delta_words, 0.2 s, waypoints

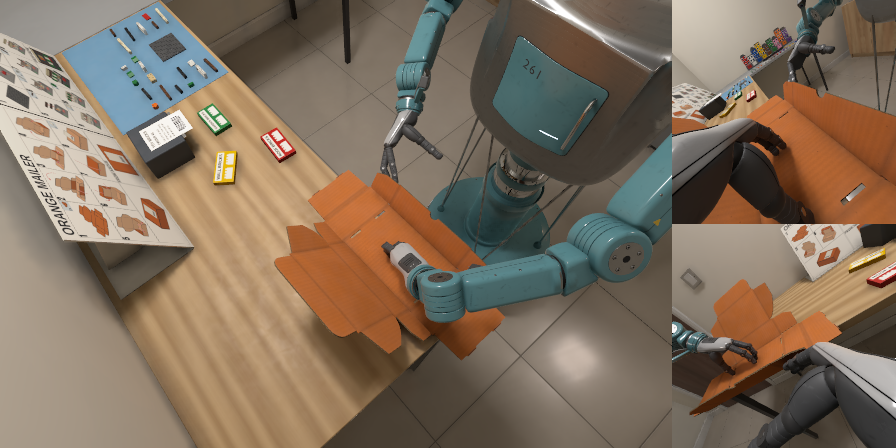R 139 838 558, 46 29 -84, -87 32 -37, 96, tips 15 -12 123, 21 103 125, 4 109 125. L 112 875 323, 12 98 14, 60 3 -80, 85, tips 13 5 123, 21 -95 126, 4 -95 124. Base. Camera 892, -5 89 45, 100 6 0

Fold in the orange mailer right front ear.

R left 30 tipaway 2 ccw 1 tipright 4t500500500i501503499m500498500 L right 8 down 20 away 1 tipaway 2 close 4t502495501i500500500m500500501 B501500500
